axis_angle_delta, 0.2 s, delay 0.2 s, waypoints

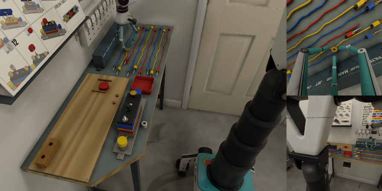R 637 -423 31, 0 -1 -100, 87 48 -1, 36, tips 0 -24 199, 21 12 199, -21 13 199. Base. Camera 317 540 663, 16 -68 -72, -98 -21 -3

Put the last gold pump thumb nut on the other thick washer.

position: 0.1 0.0 -1.1; rotation: 0.18 0.20 -0.96 0.7; gripper: 3.7; thumb: 0.0 -0.1 0.0; index: 0.1 -0.1 0.0; middle: 0.1 0.0 0.0
base: 0.0 0.0 0.0
